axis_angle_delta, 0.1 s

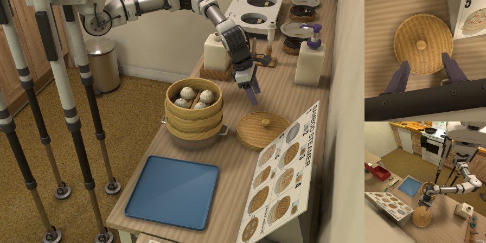R 797 -288 176, 37 -12 -92, -31 -95 0, 60. Base. Camera 537 -1369 972, 0 77 -64, 100 -3 -3

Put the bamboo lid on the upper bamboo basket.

position: 3.6 -0.1 -3.4; rotation: -0.08 -0.10 -0.99 5.5
base: 0.0 0.0 0.0
